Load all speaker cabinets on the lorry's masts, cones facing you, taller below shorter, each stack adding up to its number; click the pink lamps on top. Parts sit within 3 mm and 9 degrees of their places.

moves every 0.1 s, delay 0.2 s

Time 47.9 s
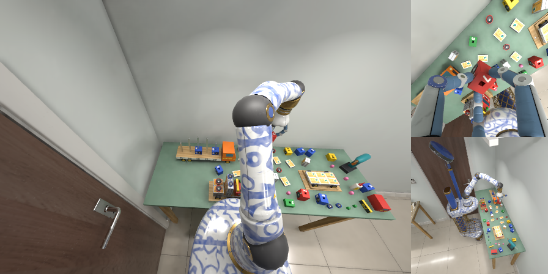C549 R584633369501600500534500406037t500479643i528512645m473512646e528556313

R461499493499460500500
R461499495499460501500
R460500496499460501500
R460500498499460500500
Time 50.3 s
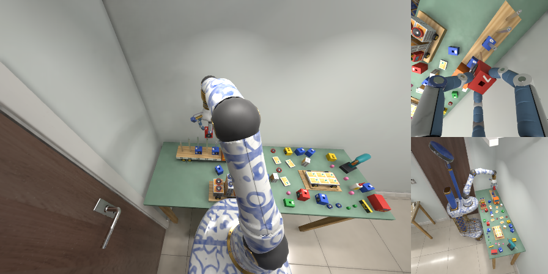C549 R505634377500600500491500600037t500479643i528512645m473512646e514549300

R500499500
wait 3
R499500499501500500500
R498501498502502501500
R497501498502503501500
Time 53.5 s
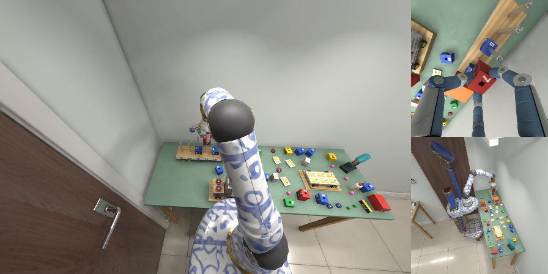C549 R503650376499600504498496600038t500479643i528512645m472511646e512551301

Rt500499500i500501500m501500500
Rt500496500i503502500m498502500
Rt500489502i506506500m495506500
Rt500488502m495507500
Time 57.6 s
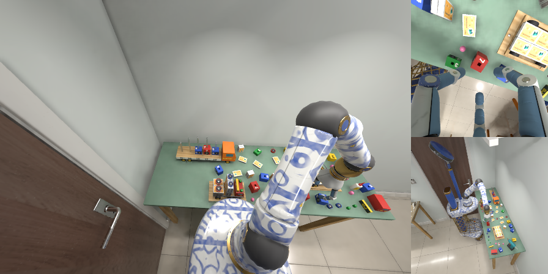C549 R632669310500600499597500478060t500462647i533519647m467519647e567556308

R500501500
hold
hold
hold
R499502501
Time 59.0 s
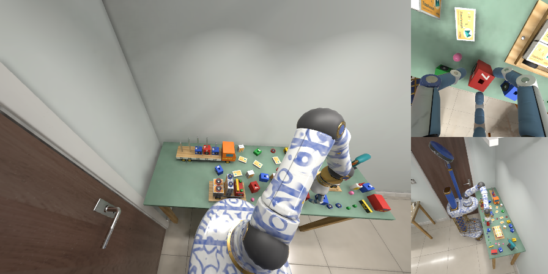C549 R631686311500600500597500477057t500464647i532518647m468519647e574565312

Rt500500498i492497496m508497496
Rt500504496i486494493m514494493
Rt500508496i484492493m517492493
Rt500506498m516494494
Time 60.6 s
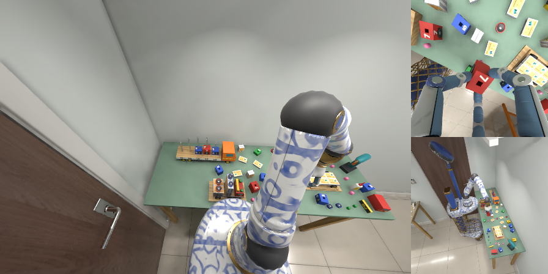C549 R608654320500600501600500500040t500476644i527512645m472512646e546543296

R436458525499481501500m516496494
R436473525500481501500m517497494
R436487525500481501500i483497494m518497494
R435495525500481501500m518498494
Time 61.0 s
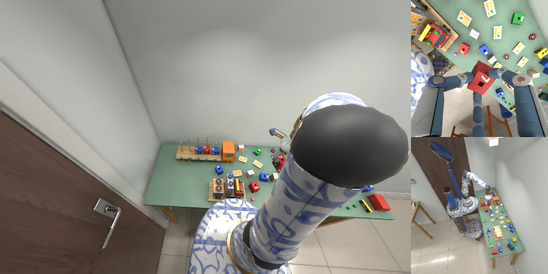C549 R581633331500600500596500527037t500479643i527511645m472511645e539534271

R434498526500481501500
R435500525500481501500t500501500
R436500526500481501500
R435500526500481501500i482498494m518498494
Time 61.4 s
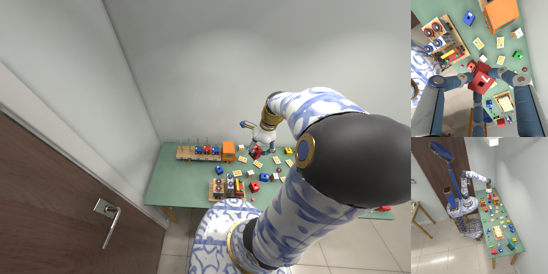C549 R554629342501600500585500552037t500479643i527511645m473511645e537533269

R435500525500481501500m518499494
R435500525500481501500e468510520
R435501526501481501500
R434501525501481501500i482499494
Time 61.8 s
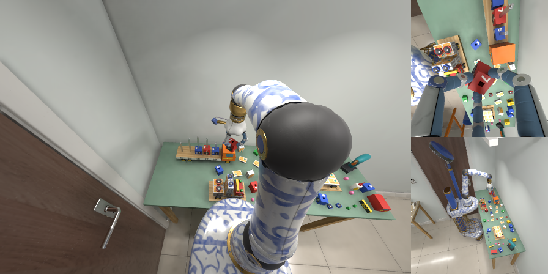C549 R528629352501600499568500573037t500479643i527511645m473511645e527536277

R435500525500481501500
R435500525500481501500t500500499
R435501526501481501500m518499494
R435502525501480501500t500499500
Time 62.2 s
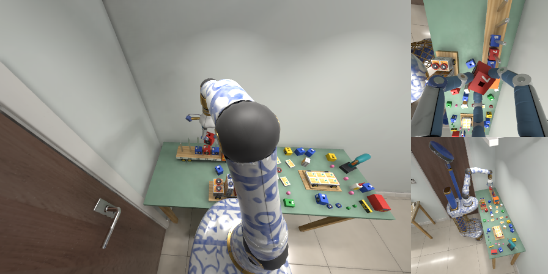C549 R501629363500600499546500589037t500479643i527512645m473512645e513542287

R437504524500481501500t500501500i485495495m515495495
R445514521500484501500
R456525517500487501500
R473534511501492501500e482525514
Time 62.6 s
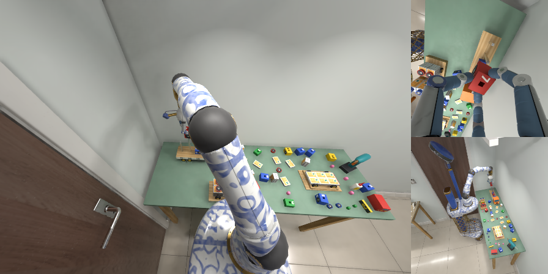C549 R475629374501600499520501598037t500479643i527511645m472512645e501554298

R487538506501496501500t500502499m516497495
R496529502i485497495
R500517501
R500507500
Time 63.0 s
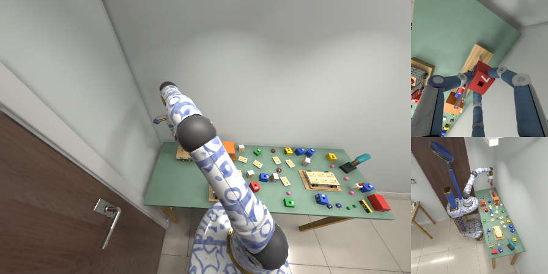C549 R462642379501600499507501600037t500479643i527510645m472510645e494565305

hold
hold
Ri484497495
hold
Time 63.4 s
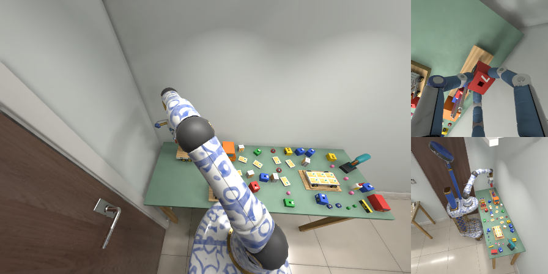C549 R462647379500600500507500600037t500479643i527510645m472511645e493566306

hold
R501501500
R501503500
R501504500
R501505500
R501505499
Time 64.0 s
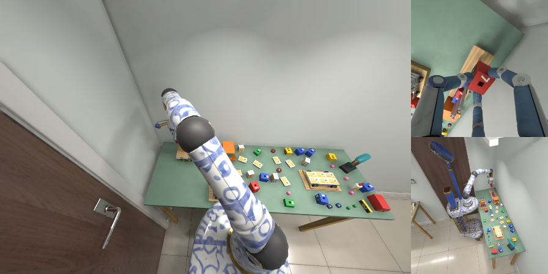C549 R462648379500600500507500600037t500479643i527510645m472511645e493566306

R500506499m516498495
R500506500
R500506500
R500505500
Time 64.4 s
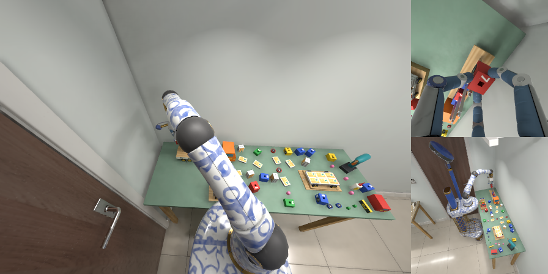C549 R462650379500600500507500600037t500479643i527510645m472511645e493566306

R500505500
R500504500i484498495
hold
hold
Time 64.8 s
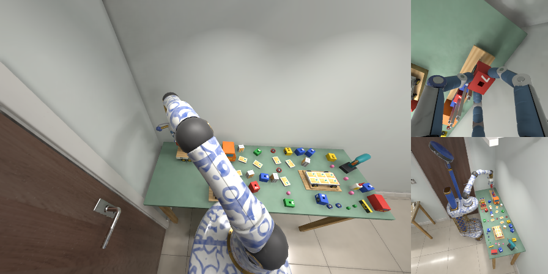C549 R462653379500600500507500600037t500479643i527510645m473511645e492567307

hold
R500502500
R500506500
R500514500
R500521500
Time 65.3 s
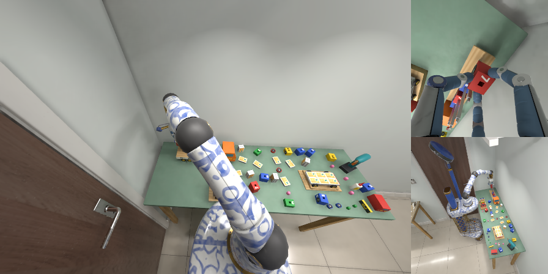C549 R462654379500600500507500600037t500479643i527511645m472511645e492567307

R500528500
R501533500t500501500i488497497m512497497
R501531500i496499499m504499499
R500526500t500499500i501500500m499500500
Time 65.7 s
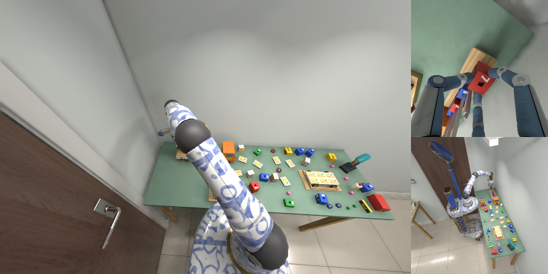C549 R462664379500600500507500600037t500479643i527511645m472511645e491570308

R500517499t500499500i501501500m499501500
R500509499t500500499i499500500m501500500
Rt500499500i499500500m501500500
R500500500t500496501i502502500m498502500
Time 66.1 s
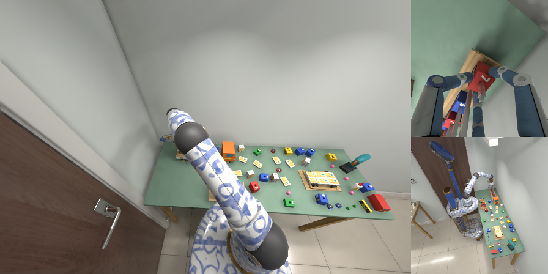C549 R462673379500600500507500600040t500478643i529511646m471511646e490575311

Rt500490502i505506500m495506500
Rt500489502i505508500m494508500
Rt500491502i502505500m498505500
Rt500494502m501502501
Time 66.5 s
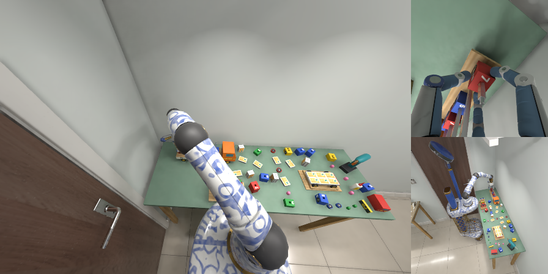C549 R462674379500600500507500600050t500471644i532515646m468515646e489575311

hold
Ri499500501
Rt500499500
hold
R500499500
R500496500
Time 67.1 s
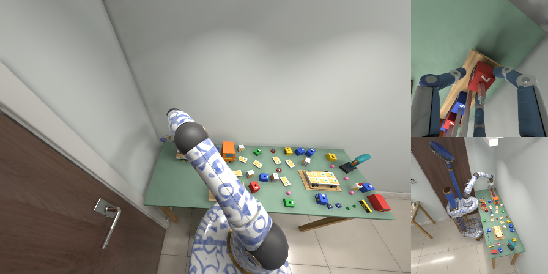C549 R462674379500600500507500600058t500463646i532518647m468518647e489575311

R500491500
R500478500
R500464500
R501453499
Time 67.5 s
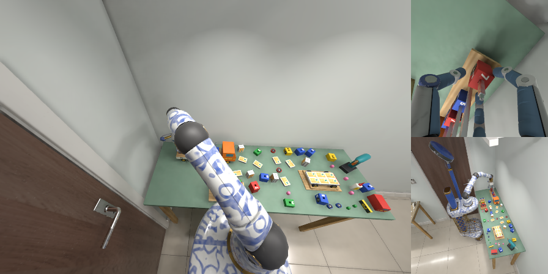C549 R462671379500600500507500600058t500463646i532518647m468518647e490574310

R501447499e506483489
R502448499500499500500
R506455497500497500500t500499501i501501500m499501500
R518469492500492499500
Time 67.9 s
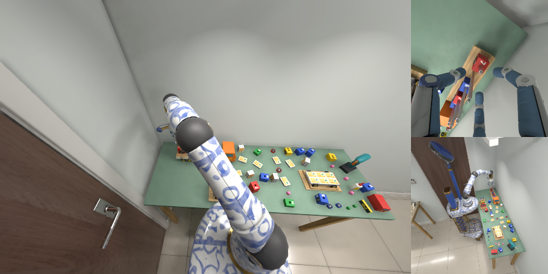C549 R462651378500600500506500600058t500463646i532518647m468518647e492567306

R531483485500485499500t500499500
R544492477500478500500
R553497472499473500500
R558500470499470499500
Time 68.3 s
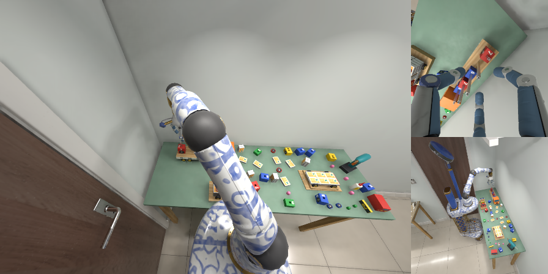C549 R471639374500600501490499600060t500462647i533519647m467519647e498557301

R559500470500470499500
R559500470500470499500
R559500469499470499500
R559500469499469498500
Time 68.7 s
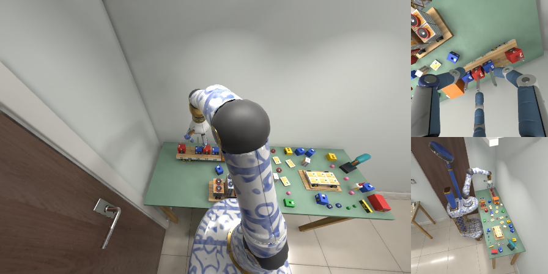C549 R493639363499600501454499589060t500462647i533519647m467519647e514543290

R560500470499469498500
R560500470499470499500
R560500470499470499500
R560503470500470499500
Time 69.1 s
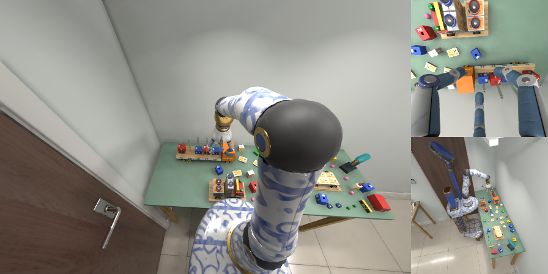C549 R520639348499600501417499556060t500462647i533519647m467519647e528536279

R560508469500470499500
R559520470499470499500
R558534471499471498500
R552546474500474498500
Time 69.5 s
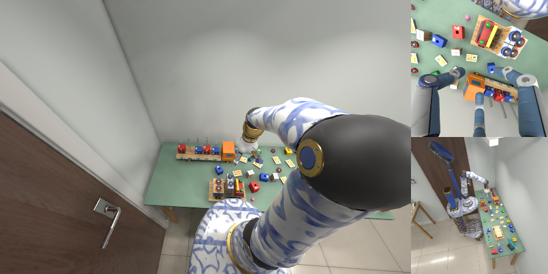C549 R545642334499600501401498514060t500462647i533519647m467519647e538533268

R544552479500478499500
R530550486500485499500e500512548
R517543493500493498500e501514544
R507528497
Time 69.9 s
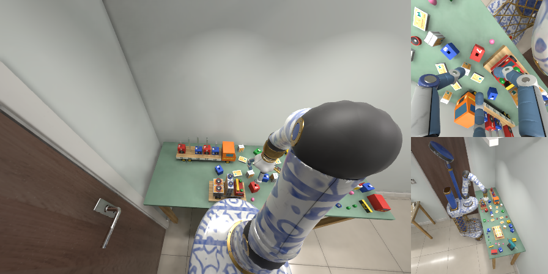C549 R563658325498600501402498481060t500462647i533519647m467519647e540535276

R503515498500499499500
R501506500
hold
hold
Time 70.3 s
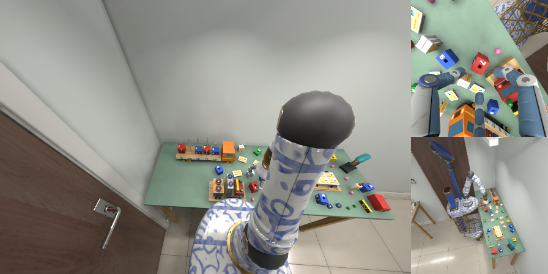C549 R567671323499600500403499474060t500462647i533519647m467519647e541539289

hold
hold
R501502499
R502507498
R503516498
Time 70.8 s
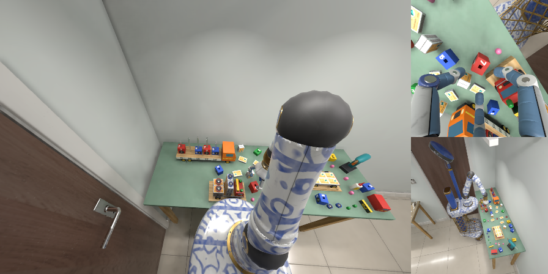C549 R568672323500600500403500474060t500462647i533519647m467519647e542539290

R504525498500500499500
R503530498e520514524
R501528499t500503500i497498500m503498500e525515520
R500519500t500508500i492495500m508496500e520511512
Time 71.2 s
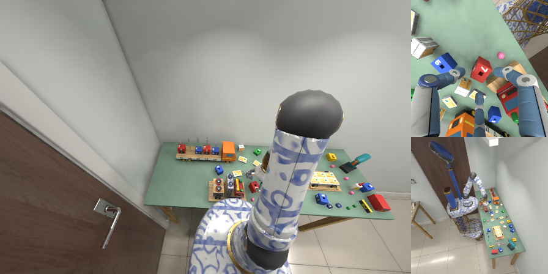C549 R569680322500600500403500474060t500462647i533519647m467519647e544542296

R500510500t500512500i489494500m511494500e512506506
R499504500t500512500i490494500m511494500
Rt500500499i496498498m504498498
Rt500501498i490496496m509496496
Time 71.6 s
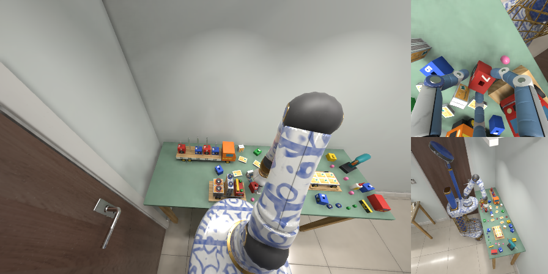C549 R569687322500600500403500474045t500471647i528515648m472515648e552547302

R501500500t500505496i484493492m515493492
Rt500508497i483493493m517493493
Rt500505498
hold
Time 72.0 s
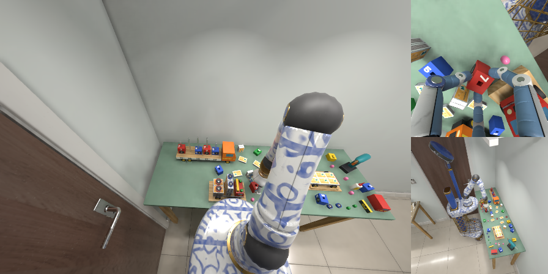C549 R569687322500600500403500474039t500476644i527511646m472511646e553547302

R500499500
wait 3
R500496500
R500491500
R500478500i483496494
R499464500500501500500
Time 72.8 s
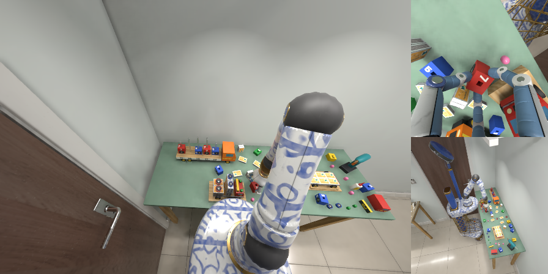C549 R569687322500600500403500474039t500476644i527511646m473511646e552547301

R493453503500504500500
R485446508499508500500
R471443517499516501500
R458442525500524501500
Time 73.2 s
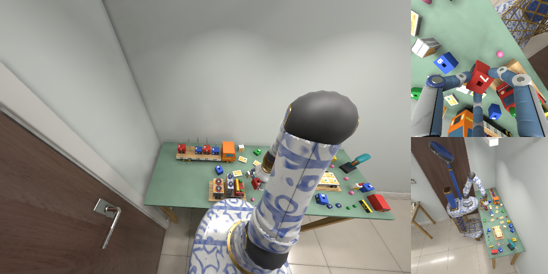C549 R568673322500600501403501477039t500476644i527511646m473511646e545539289

R449443531500530501500
R444443534499533501500m516496495
R442447535499533501500
R441454534500533501500
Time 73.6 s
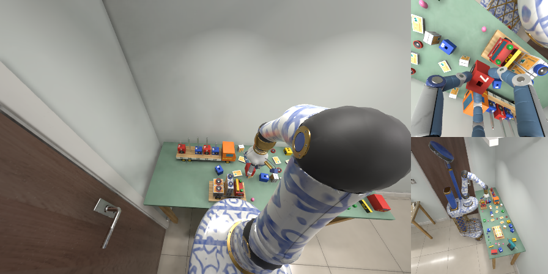C549 R552649332500600501400500508039t500476644i527511646m473511646e539533271

R441468534500534501500
R441481535500534501500
R441492535500533501500
R440498535500533502500m517497494
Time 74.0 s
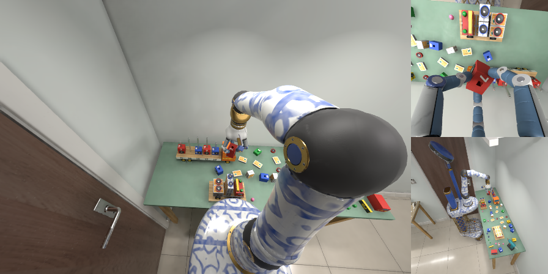C549 R528630346501600500416501554039t500476644i527511646m472511646e534534272

R441501534501533502500i483497494
R440501534501534501500
R441501534501533501500
R443501533501532501500
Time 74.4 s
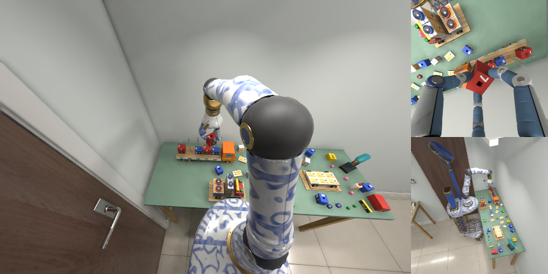C549 R504628361500600499451501587039t500476644i527511646m473512646e523539286

R452502528501527501500e467528525
R463505522501521501500
R477513513501513501500
R489521506501506501500
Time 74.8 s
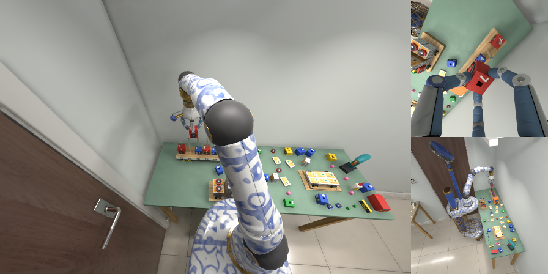C549 R482628374501600499494501600039t500476644i527511646m473512646e509550299

R497521502501502501500
R499515501
R500507500
hold
